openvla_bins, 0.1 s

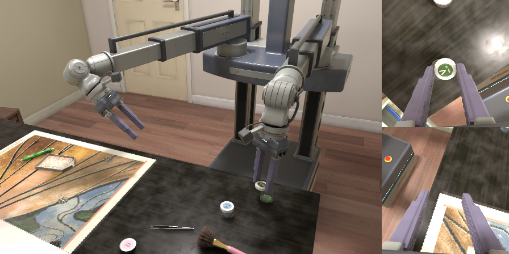R -162 10 951, 69 69 23, -20 49 -85, 50. L 185 143 812, -6 90 43, -54 -39 74, 32. Camera 1227, -4 -87 -49

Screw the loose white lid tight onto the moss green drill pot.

128 128 128 128 128 128 159 130 128 128 128 125 128 0
